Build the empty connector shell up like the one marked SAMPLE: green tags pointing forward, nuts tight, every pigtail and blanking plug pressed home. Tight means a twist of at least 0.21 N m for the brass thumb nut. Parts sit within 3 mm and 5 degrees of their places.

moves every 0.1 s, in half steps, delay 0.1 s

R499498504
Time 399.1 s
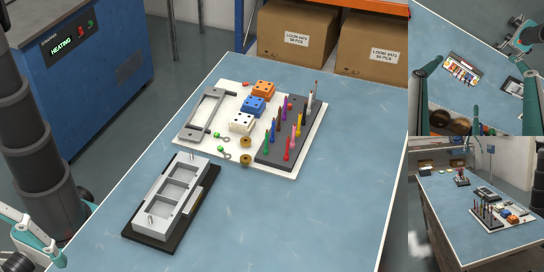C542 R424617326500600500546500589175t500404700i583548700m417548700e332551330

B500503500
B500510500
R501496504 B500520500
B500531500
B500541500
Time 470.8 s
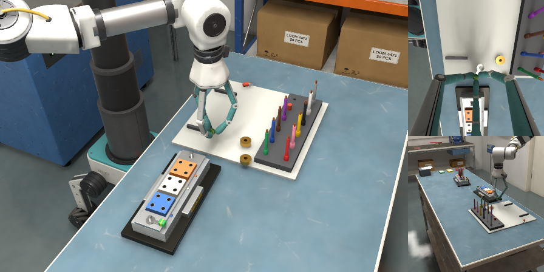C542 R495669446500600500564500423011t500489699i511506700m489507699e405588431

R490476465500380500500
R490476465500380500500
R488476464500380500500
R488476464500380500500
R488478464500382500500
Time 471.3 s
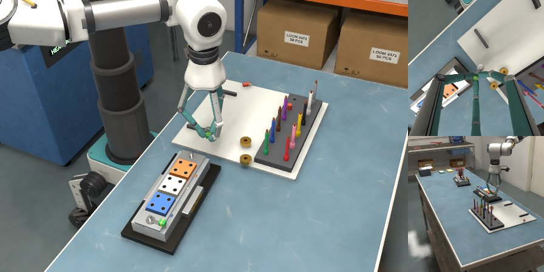C542 R493665438500600500600500502011t500489699i511506700m489507699e403579426

R490478465500382502500
R488482464500382502500t500506498i489495495m510495496
R491486463500390500500
R489494462500404500500
R490508473500436500500e494484492
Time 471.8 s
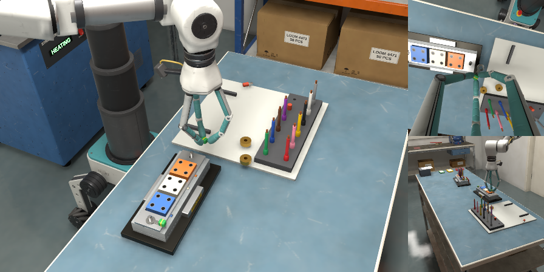C542 R491661429500600500564500577011t500489699i511507699m489507699e401572423

R493522486
R499524498
R500516500
R500508502
R499504504
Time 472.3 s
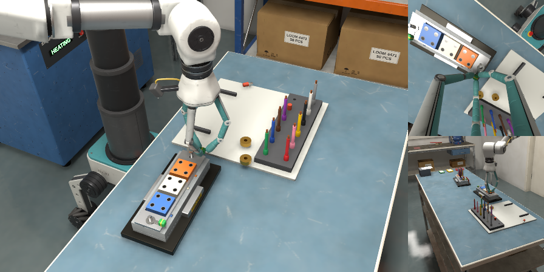C542 R490665425499600500540500592011t500489699i511507699m489507699e401571422

hold
hold
hold
hold
R497498503501504496500i489495496m511496496
R496500501501506494500
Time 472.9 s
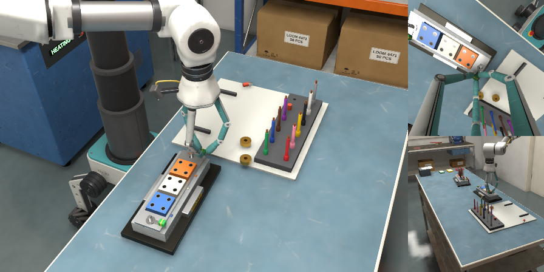C542 R490666425500600500540500592011t500489699i511507699m489507699e401572422

R496502501501506494500
R498506501
R500510502
R500510502
R497510503
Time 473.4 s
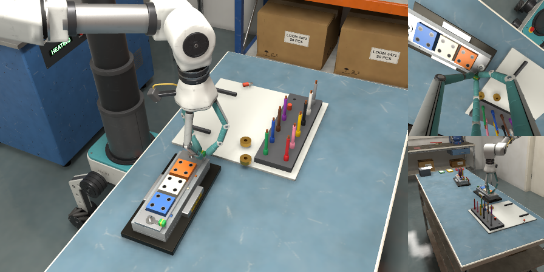C542 R490668425502600501543498590011t500489699i511507699m489507699e399572422

R497510503
R499510504
R500510502
hold
R500502502
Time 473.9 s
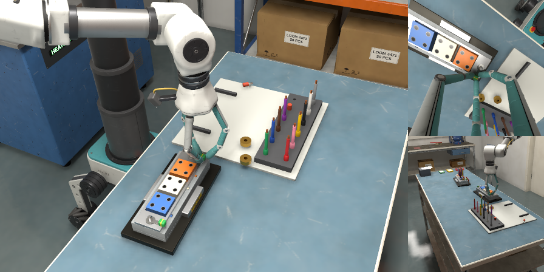C542 R490670425502600501543498590011t500489699i511507699m489507699e399573423

hold
hold
Rt500503499i494497498m505497498
Rt500501500i500500501m500500501
Rt500499500i501501500m499501500
Rt500498500i502501500m499501500
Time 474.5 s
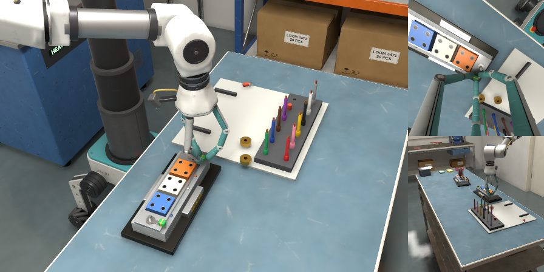C542 R490670425502600501543498590013t500489699i511507700m487508700e399573423

Rt500498499m499501499
Rt500497500i502501500m498501500
Rt500491501i509505500m493504500
Rt500485501i515508500m489506500
Rt500484501i512506500m492504500
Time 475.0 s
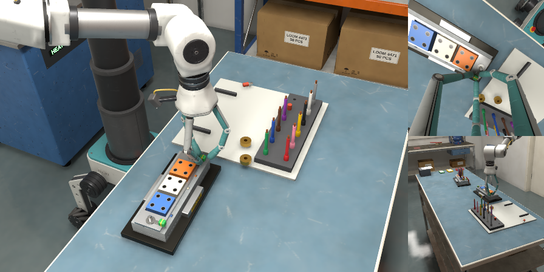C542 R490670426503600501543498590026t500484698i518511699m482511699e400573423

Rt500486501i504502500
Rt500491501i499499500m499500500
Rt500497500i499500500m501499500
Rt500505499i494496498m506496498
Rt500510498i490494497m511494497
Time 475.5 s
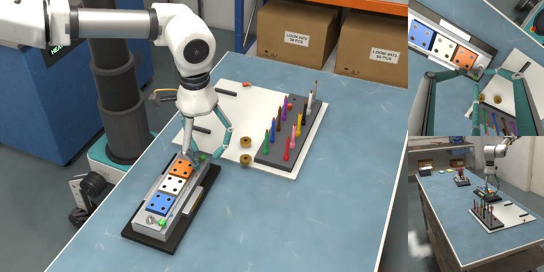C542 R490670425503600501542498591045t500469699i525515699m476514699e399573423

R497484503
R501462506t500498501i505503502m493504502
R516448510498484500500t500494502
R542450514498458500500t500494502
R571474521498428501500t500499501
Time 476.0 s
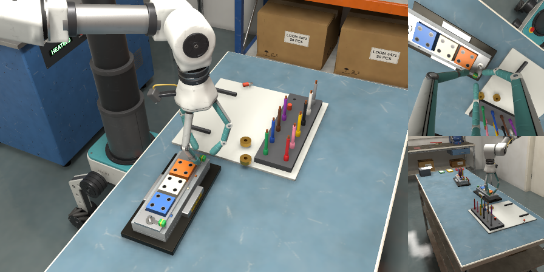C542 R490666426503600501541498591040t500473699i523513699m478513699e399572422

R596506528497406503500t500501500
R605534532497398503500
R602550531498400501500
R578554525498422501500
R546552515498454500500e555516526
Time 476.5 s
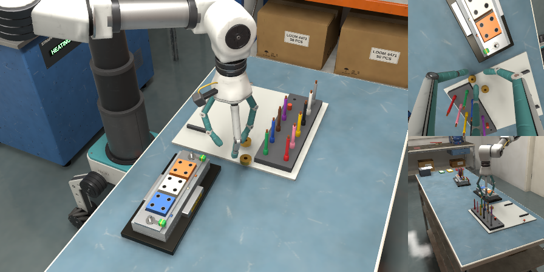C542 R511669431500600501473499596043t500472700i524514699m476514699e423576428

R519540507
R501526502
R498512501
R497506503
hold
